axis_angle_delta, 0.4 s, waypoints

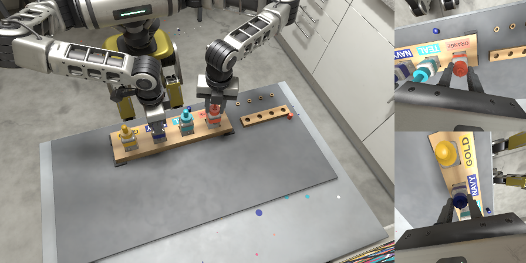R 431 -18 114, 0 0 -100, -100 2 0, 32. L 429 162 115, 0 0 -100, 38 93 0, 32. Base. Camera 869 -47 763, -50 18 -85, 31 95 2

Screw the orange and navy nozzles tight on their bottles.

right rotation: 0.00 0.00 -1.00 0.5; gripper: 4.6
left position: 0.0 0.1 0.0; rotation: 0.00 0.00 -1.00 0.5; gripper: 4.6
base: 0.0 0.0 0.0
